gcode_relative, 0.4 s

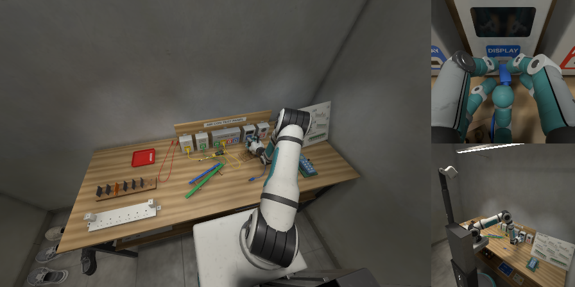R 680 -263 55, 93 -1 -37, -30 -58 -75, 33, tips 0 -22 146, 19 -6 146, 22 21 150, 12 -17 93, -22 1 149. Base. Head -14 49. Camera 19 166 878, 64 -16 -75, -24 -97 0

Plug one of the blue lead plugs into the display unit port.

G91 G1 X0.0 Y0.0 Z0.0 A0.0 B0.0 C0.0 S26.6
M100 (middle) -7.0 -5.2 -2.2
M100 (little) 3.6 -2.1 -1.7
